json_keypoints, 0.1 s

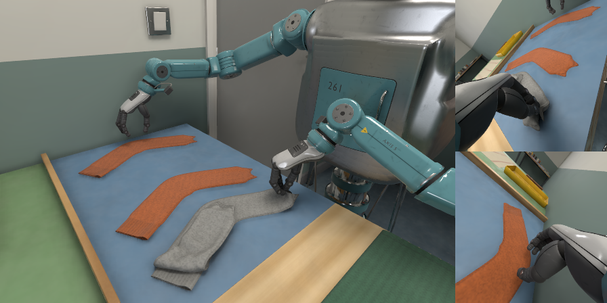R 553 -504 856, 0 0 -100, 100 -6 0, 44, tips 15 17 124, 21 76 125, 4 76 125. L 351 1 835, -4 -8 -100, -90 43 0, 0, tips 14 -41 125, 21 -49 125, 4 -51 126. Base. Camera 775 344 1216, -52 -71 -47, -81 58 2
{"right": {"points": [552.5, -504.5, 975.7, 520.6, -502.2, 855.7, 584.4, -506.1, 855.7], "thumb": [15.3, 17.3, 124.2], "index": [21.0, 76.4, 125.1], "middle": [4.0, 76.3, 125.5]}, "left": {"points": [355.8, 9.9, 954.9, 342.4, 5.0, 835.4, 360.5, -3.5, 835.4], "thumb": [14.5, -41.1, 124.8], "index": [20.9, -48.6, 125.0], "middle": [3.8, -51.2, 125.5]}, "base": [0.0, 0.0, 0.000]}

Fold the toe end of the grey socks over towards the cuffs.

{"right": {"points": [552.7, -504.2, 975.5, 520.8, -501.9, 855.5, 584.6, -505.8, 855.5], "thumb": [14.9, 16.8, 124.3], "index": [20.9, 76.4, 125.0], "middle": [4.0, 76.4, 125.5]}, "left": {"points": [366.1, 5.4, 976.3, 353.0, 1.5, 856.7, 371.4, -6.2, 856.6], "thumb": [16.9, -56.4, 119.1], "index": [19.8, -39.3, 121.1], "middle": [4.3, -46.2, 123.3]}}
